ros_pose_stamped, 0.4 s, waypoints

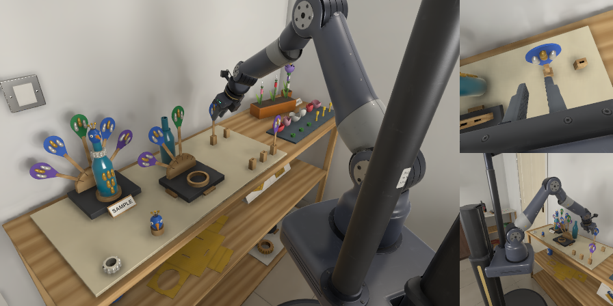R 675 176 162, 48 28 -83, 50 -87 0, 28. Base. Camera -302 481 625, 80 -29 -52, -33 -94 2
pose: {position: {x: 0.6748, y: 0.1764, z: 0.1625}, orientation: {x: -0.924, y: -0.247, z: -0.280, w: 0.077}}
gripper: {position: 0.0277}
base: {forward: 0.0000, left: 0.0000, turn_left: 0.000}

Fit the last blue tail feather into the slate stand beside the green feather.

pose: {position: {x: 0.7117, y: 0.1725, z: 0.1174}, orientation: {x: -0.925, y: -0.249, z: -0.278, w: 0.073}}
base: {forward: 0.0000, left: -0.0002, turn_left: 0.000}
